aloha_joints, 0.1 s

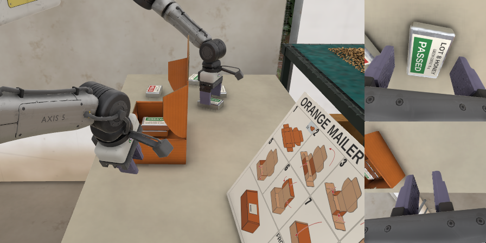R joints 46 64 -86 124 58 -47 72, 355 -216 140, 13 42 -90, -13 -89 -44, 24. L joints 53 51 -88 76 72 -59 9, 499 394 36, 0 0 -100, -36 -93 0, 86. Torso joints 486. Base. Camera 527 -798 539, -10 88 -46, 99 11 1
[0.921, 0.886, -1.539, 1.328, 1.259, -1.023, 0.158, 0.91, 0.805, 1.109, -1.495, 2.156, 1.018, -0.815, 1.253, 0.25, 0.486, 0.000, 0.000, 0.000]

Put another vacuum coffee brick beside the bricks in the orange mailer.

[0.896, 0.855, -1.537, 1.266, 1.262, -0.994, 0.131, 0.57, 0.804, 1.107, -1.495, 2.155, 1.018, -0.815, 1.254, 0.25, 0.486, 0.000, 0.000, 0.000]
